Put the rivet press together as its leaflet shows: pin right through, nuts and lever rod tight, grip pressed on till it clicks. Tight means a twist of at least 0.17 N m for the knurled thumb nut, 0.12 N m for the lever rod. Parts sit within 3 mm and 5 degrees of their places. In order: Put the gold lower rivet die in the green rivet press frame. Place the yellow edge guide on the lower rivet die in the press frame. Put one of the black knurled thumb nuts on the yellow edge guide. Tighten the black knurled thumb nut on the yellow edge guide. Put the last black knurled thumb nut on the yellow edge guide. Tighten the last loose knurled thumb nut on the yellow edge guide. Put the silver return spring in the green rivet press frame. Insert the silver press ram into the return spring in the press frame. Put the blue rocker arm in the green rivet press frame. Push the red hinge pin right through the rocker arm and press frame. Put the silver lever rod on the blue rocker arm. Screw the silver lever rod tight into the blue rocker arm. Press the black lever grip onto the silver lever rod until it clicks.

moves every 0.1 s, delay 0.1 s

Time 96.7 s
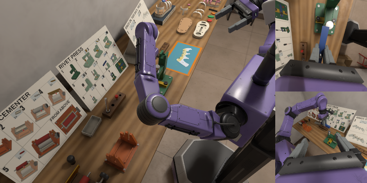C548 R592612449415546476470494595094e695635502 L517664441507599511586500449018e515631356

L537491546501496500500
L533498541501496500500
L524509530501497500500
L514516517
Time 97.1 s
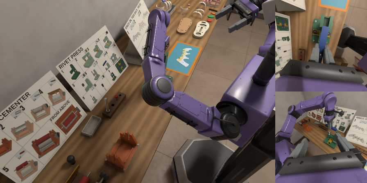C548 R593612449415546476470494595094e695635502 L530661456506599511588500453018e519629370

L505515507501499500500
hold
hold
hold
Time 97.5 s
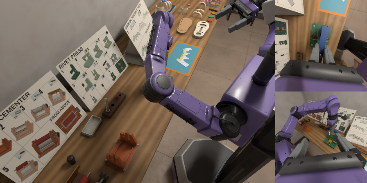C548 R592612449415546476470494595094e695635502 L532666459506599512589500455018e519631371

hold
L500499500
L500500500
L499501500
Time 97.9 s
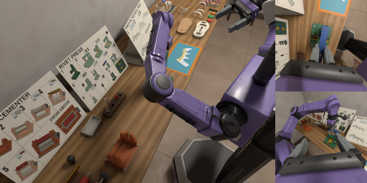C548 R592612449415546476470494595094e695635502 L532666459506599512589500455018e519631371

L500502500e498505502
L500503500
L500504500
L500505500
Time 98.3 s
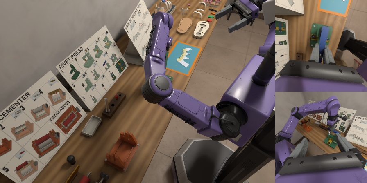C548 R593612449415546476470494595094e695635502 L532667459506599512589500455018e518632372

L500505499
L501505499
L500505500
L500506500
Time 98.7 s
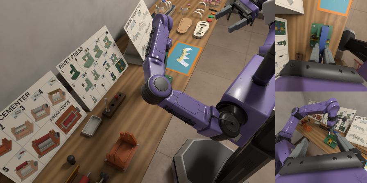C548 R593612449415546476470494595094e695635502 L532670459506599512589500455018e517633371

L500506500
L501505499
L501504499
L500504499
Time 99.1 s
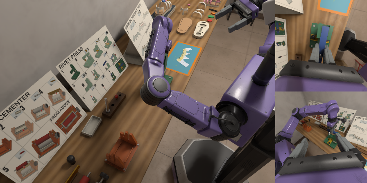C548 R593612449415546476470494595094e695635502 L532672459506599512589500455018e517635371

L500504500
L500503500
hold
hold
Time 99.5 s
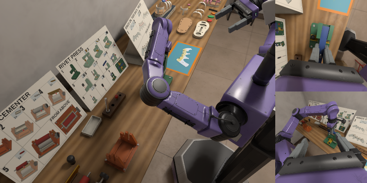C548 R593612449415546476470494595094e695635502 L532673459506599512589500455018e517635371

L500501500499500500515
L500501500499500500510
hold
hold
R502504506500502499500 L500494499
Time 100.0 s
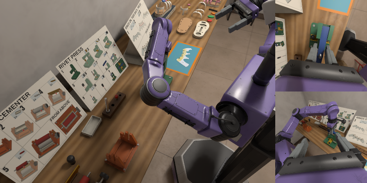C548 R593612449415546476470494595094e695635502 L532673459506599512589500455028e517635371

R506511517500506498500 L499481497
R511520532500511496500 L499467496
R515528545500515495500 L498456495
R518534553500517493500 L489460490503497499500
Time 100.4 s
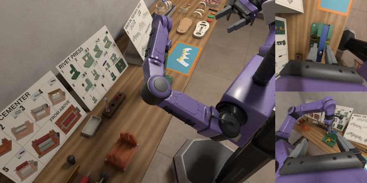C548 R595616455414548483477494597094e700641501 L531666458506599512589500455028e519631371

R519537556500519492500 L473475481508491497500
R519538557499520492500 L458494472512485496500
R518538556499520492500 L449509467515482495500
R519538556499520492500 L448518466515481495506
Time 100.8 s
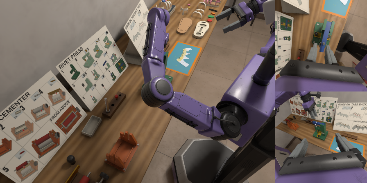C548 R602629475417555501499497600094e707654499 L522659452507597522594501465028e514633358

R521538557498520492500 L450524468516481496500
R522538558498520492500 L451528470516481497500
R522538557497520492500 L451531470516481498500
R522538557497520492500 L451533470516481499500
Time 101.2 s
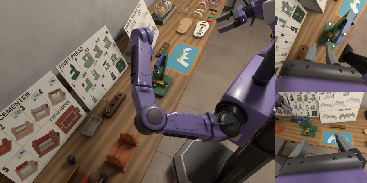C548 R609642494424562518521499598094e712665496 L504667441505591542599501487034e511646337

R522538556497520492500 L452535471516481500500
R522538557497520493500 L454537472516481501500
R522538556497520493500 L455539473516481502500
R521535552496519494500 L457541475515482502500
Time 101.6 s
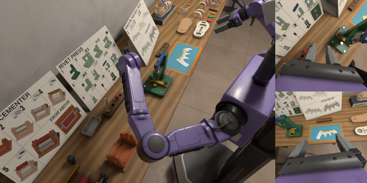C548 R616655514435569531543500590094e716672491 L488679431493581558599501510034e515656319

R518530544497516495500 L460543479514483503500
R513521532498512496500 L468542487511487502500
R507512518 L480540497
L490531504503497501500
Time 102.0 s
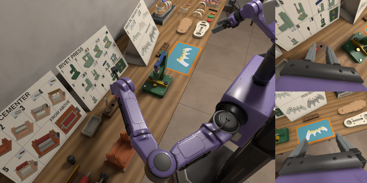C548 R622664528445574539558501581094e717674489 L474694425480571568596500529034e520661311

hold
hold
L500501500
hold
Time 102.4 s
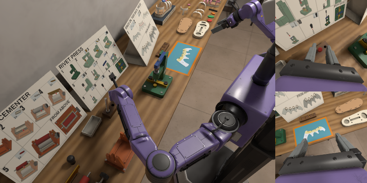C548 R622665529446574540559500581094e717674489 L473700426478570568595500530034e519662312

hold
L499507503
L498514506
L498519507499499500500
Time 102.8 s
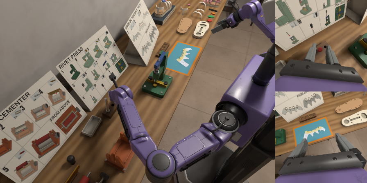C548 R622665529446574540559500581094e717674489 L473702427478570568595500530034e519662313

L497519507
L498513505
hold
hold
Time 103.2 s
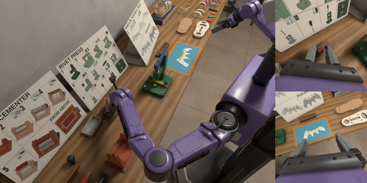C548 R622665529446574540559500581094e717674489 L472707429478570568595500531034e517663315

L500500499500500500474
hold
hold
hold
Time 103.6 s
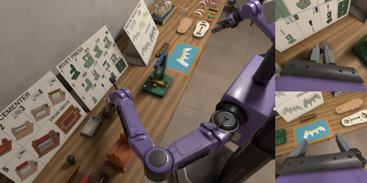C548 R622665529446574540559500581094e717674489 L472707429478570568595500531017e518663315

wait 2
L500486500
L502473499500501500500
L511461494496506502500
L522461487491512504500
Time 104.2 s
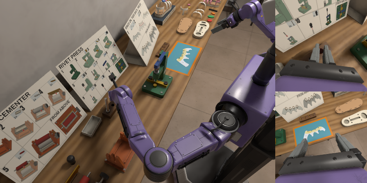C548 R622665529446574540559500581094e717674489 L473700428479571567596501529017e518662314

L536470482485518507500
L546481482482523510500
L553489489481526514500e501497497
Re501497499 L555491498483527518500
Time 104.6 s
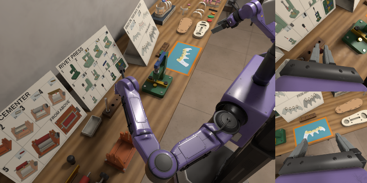C548 R622665529446574540559500581094e717674489 L487692422485580558599516504017e520659311

L556491508485527521500
L555490514486527522500
L555489517487526523500
L554489518488526523500
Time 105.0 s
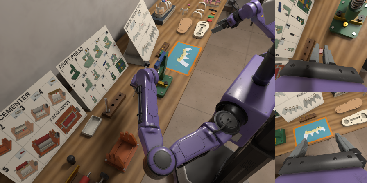C548 R622665529446574540559500581094e718673489 L506688426480585549587538469017e517656316

L554489519489526524500
L554489519489526523500
L554488519488526523500e488476546
L554488519488526523500e492471551
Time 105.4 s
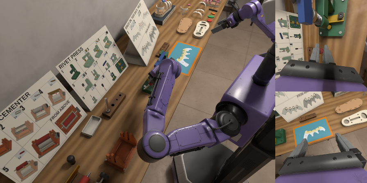C548 R622665529446574540559500581094e718673489 L524684432470584545560553440017e513649329

L554488519489526524500e497468555
L554488520489526524500e503463558
L553487522490526524500e509461559
L551487525491526524500e515461559
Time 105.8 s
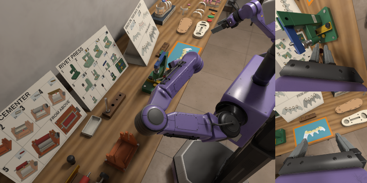C548 R622665529446574540559500581094e718673489 L543680439460580545521556420017e513637349

L546488531493526524500
L540488536496526523500
L529489543500525522500
L517490546504524519500
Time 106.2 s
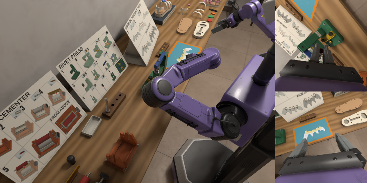C548 R622665529446574540559500581094e718673489 L558676451453571553480550416017e520626367

L501493540504517514500
L488496529504510508500
L486498516502504503500
hold
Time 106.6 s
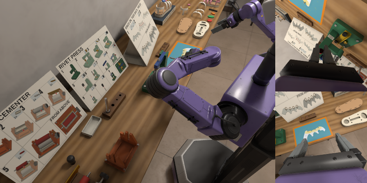C548 R622665529446574540559500581094e718673489 L556674462454562563461550422017e522625371

hold
hold
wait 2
L498500501
L497500502501500501500
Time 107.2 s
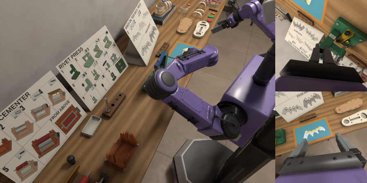C548 R622665529446574540559500581094e718673489 L556674463454562563461550423017e521626370

L496500502
L496500502
L496499502
L496499502
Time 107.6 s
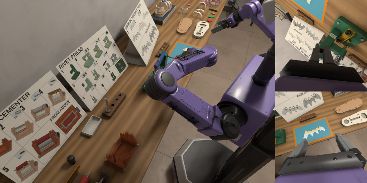C548 R622665529446574540559500581094e718673489 L554674464454561564460550423017e521626370

L495500503
L494500503
L494500503
L494500502
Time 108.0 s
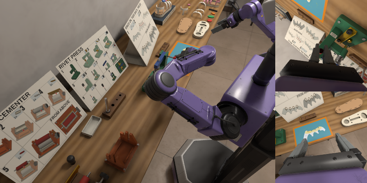C548 R622665529446574540559500581094e718673489 L553674465454561564460550423017e521626370

L494500502
L494500503
L494499503
L494499503
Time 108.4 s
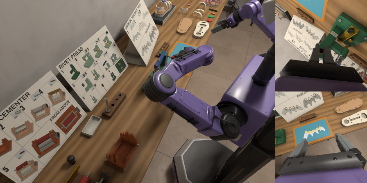C548 R622665529446574540559500581094e718673489 L551674466454561564460550423017e520627369

L494499503
L494500503
L494500503
L495500503
